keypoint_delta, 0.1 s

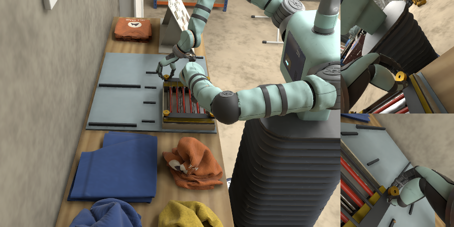R 21 843 1220, 0 100 1, -99 0 -13, 22, tips 12 20 105, 20 54 105, 5 55 105. L 206 843 983, 0 100 0, -99 0 -13, 21, tips 14 -22 104, 21 -55 106, 5 -57 105. Base. Camera 927, 3 66 75, 100 -5 0

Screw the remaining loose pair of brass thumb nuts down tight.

R502500500496499520503499477t499499500i500502500m500502500 L500499499503501479496501520t499502500i500499500m500498500 B500500500
